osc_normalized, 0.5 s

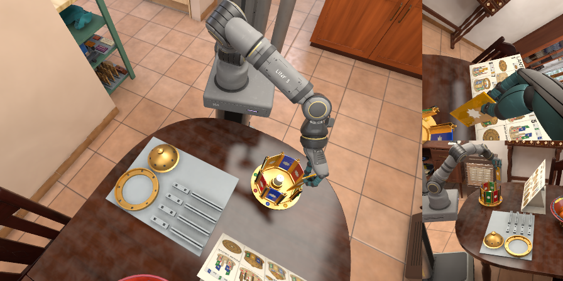R 487 299 278, 14 -11 -98, 87 49 7, 0, tips 13 33 105, 18 44 106, 3 46 105. Base. Camera 776 93 918, -48 -13 -87, -22 97 -2

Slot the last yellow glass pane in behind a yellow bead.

[-0.011, 0.013, -0.061, 0.000, 0.000, 0.000, 1.00, 0.000, 0.000, 0.000, 0.000, 0.000, 0.000, 0.000, 0.000, 0.000, 0.000, 0.000, 0.000]
